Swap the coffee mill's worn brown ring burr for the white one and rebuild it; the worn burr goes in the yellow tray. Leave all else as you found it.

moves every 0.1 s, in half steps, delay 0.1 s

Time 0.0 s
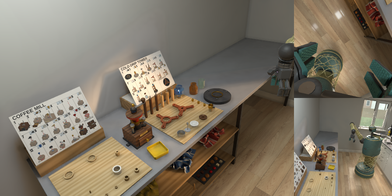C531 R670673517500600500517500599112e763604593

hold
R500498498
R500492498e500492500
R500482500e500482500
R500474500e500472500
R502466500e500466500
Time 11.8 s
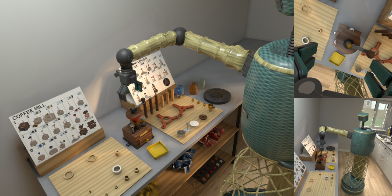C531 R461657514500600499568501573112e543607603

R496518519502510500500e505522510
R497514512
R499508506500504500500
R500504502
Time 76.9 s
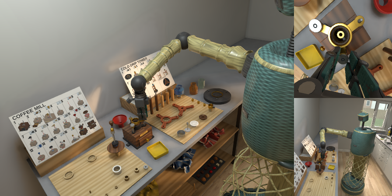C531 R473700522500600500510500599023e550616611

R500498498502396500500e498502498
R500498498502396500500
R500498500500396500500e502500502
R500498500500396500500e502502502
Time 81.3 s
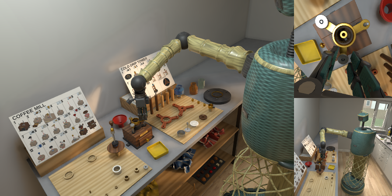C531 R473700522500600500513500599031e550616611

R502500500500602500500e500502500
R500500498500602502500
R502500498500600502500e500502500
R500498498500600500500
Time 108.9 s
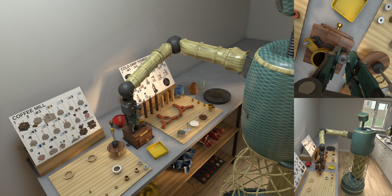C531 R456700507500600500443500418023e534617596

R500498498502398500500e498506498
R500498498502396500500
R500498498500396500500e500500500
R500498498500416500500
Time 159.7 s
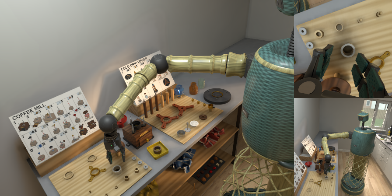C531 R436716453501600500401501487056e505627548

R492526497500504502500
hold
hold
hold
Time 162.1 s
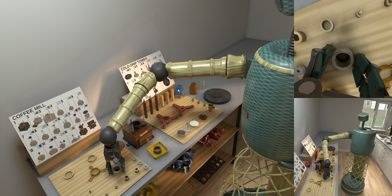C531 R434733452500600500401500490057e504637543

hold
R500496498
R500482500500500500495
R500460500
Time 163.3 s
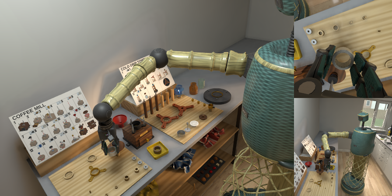C531 R434693453499600500401499487047e506616548

R530436573500496500500e532466573
R539470600e542484596
R544492612500498498500e549496603
R544498612500498498500e553498599
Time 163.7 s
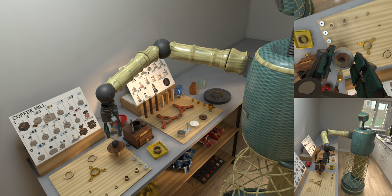C531 R440679467499600500401499484047e512608563

R544500610500496498500e559502598
R544502612e562504594
R544502614502498498500e566508592
R544504614502498498500e567508585
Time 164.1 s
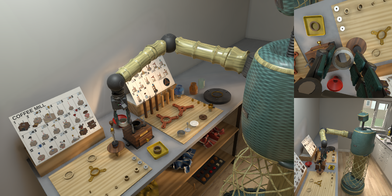C531 R449678491499600499402499482047e525608584

R544512610500498498500e573510585
R541528600500496498500e568516573
R530560571e543528546
R516588539502498500500e518538522
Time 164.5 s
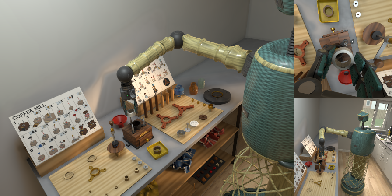C531 R458681514499600499402499480047e540611602

R505586513502498500500e505534510
R500564502e496522498
R502538500500498500500e498516500
R502522498
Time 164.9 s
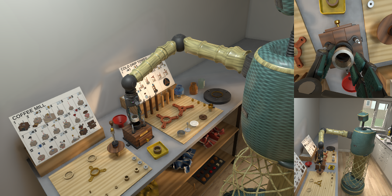C531 R460698520500600500402500479047e542618605

R500510498
hold
hold
R502498500
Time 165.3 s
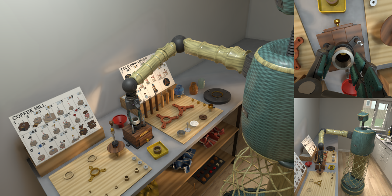C531 R460701520500600500402500478047e542619605

hold
hold
R500500498
R500504498
R500508498
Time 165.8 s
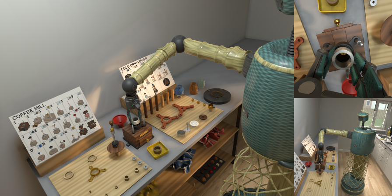C531 R460701520500600500402500478047e542619605

R500510500
R500510500
R502510500
R502510498
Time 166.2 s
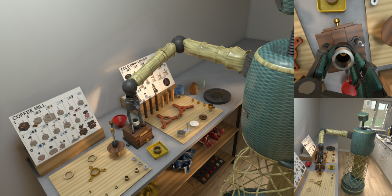C531 R460703520500600500402500478047e542620605

R500510498
R500510498
R500510500
R500506500
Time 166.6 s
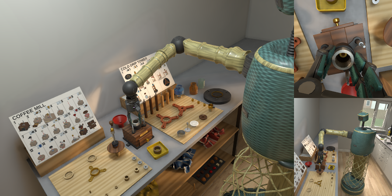C531 R460706519500600500402500478047e541621604

hold
R502498498
hold
hold
hold
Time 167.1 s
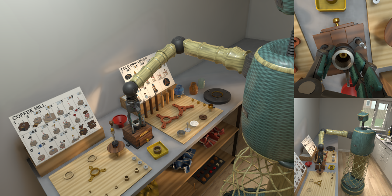C531 R460707519500600500402500478047e541621604

hold
hold
R500500500500500500512
hold
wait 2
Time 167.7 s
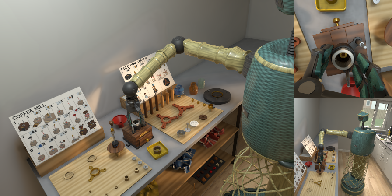C531 R460707520500600500402500478060e541621604

R500490498
R500474498
R502456498
R502444500
R497430494e504476502
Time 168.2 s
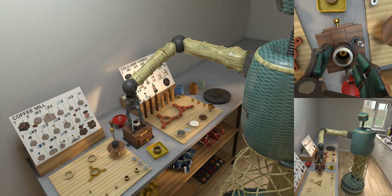C531 R460702520500600500402500478060e542618605

R491416487e497472494
R473422469e477470474
R449446441e450476447
R433474423e432486427
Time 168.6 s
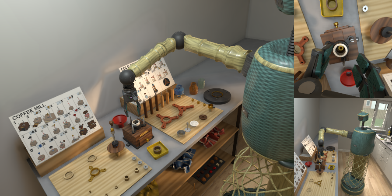C531 R458685517500600499402499478060e541612603

R427490415e429494419
R427498415e430496413
R427500415e432500407
R426498413e438502406
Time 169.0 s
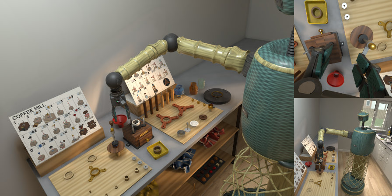C531 R443682500501600500402501478060e526610585

R424498414e441506404
R426500413e445508399
R427502415e451510397
R427500415e457510394
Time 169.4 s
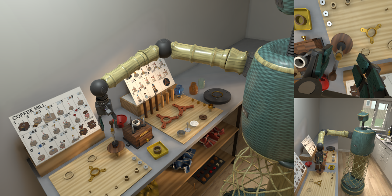C531 R426682481501600500402501478060e512611564

R425500415e460514388
R427512417500502504500e463518383
R431534423e467530381
R443560438e477542398
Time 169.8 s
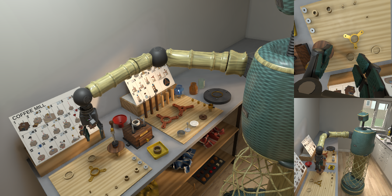C531 R411683463501600500402501478060e503614539

R463588458e484554427
R480604480e492558459
R491612495e496562478
R498608500e499562490
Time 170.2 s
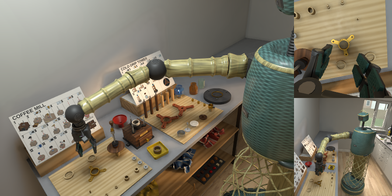C531 R402699453501600500402501479060e500625522

R500598502
R500576502
R500546502
R500524500
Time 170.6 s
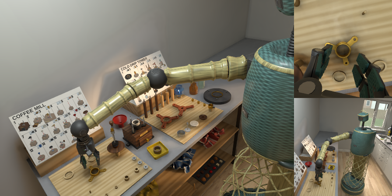C531 R401720453500600500402500479060e499636519

hold
hold
hold
hold
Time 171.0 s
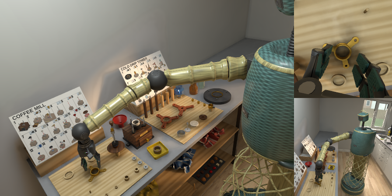C531 R401723453500600500402500479060e500638518

R502516500
R502532500
R500542500
R498540500e503530490
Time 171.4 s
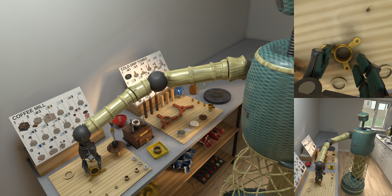C531 R402728454500600500402500479060e500639517

R502534500
R502526500
hold
hold
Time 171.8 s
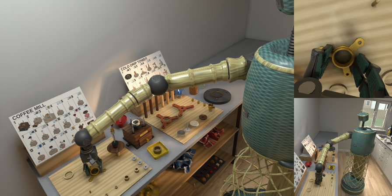C531 R402734454500600500402500479060e500644516

hold
hold
R500500500500500500485
hold
R502500498
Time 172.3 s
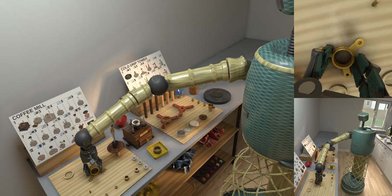C531 R402734454500600500402500479058e500644516

hold
R502498500
R500482500
R500462500
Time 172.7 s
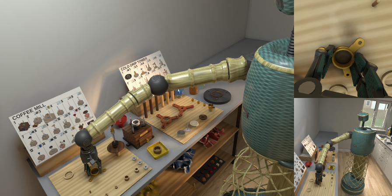C531 R402734454500600500402500479051e500644516

R500430500
R502406500e496454523
R502388500
R502386500
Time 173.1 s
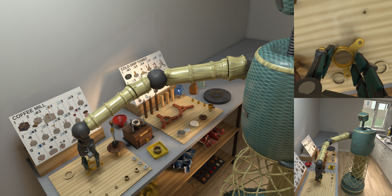C531 R402719454499600500402499479051e500637519

R500380500e497438510
R502382502e501440512
R514386515e503440530
R527396529e512442557
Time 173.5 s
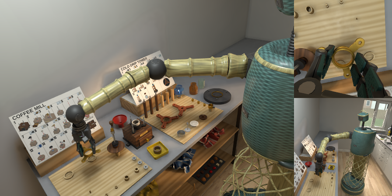C531 R402694454499600500402499479051e500623523

R548422553
R564452574
R573478585e535478623
R578492588e541492622
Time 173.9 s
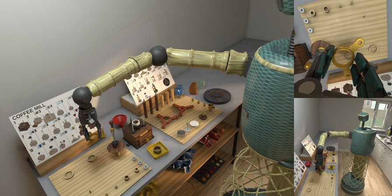C531 R413679466498600500402498479051e504612541

R578500588e544492614
R578500588e550492609
R580500588e556496607
R580500588e559498602
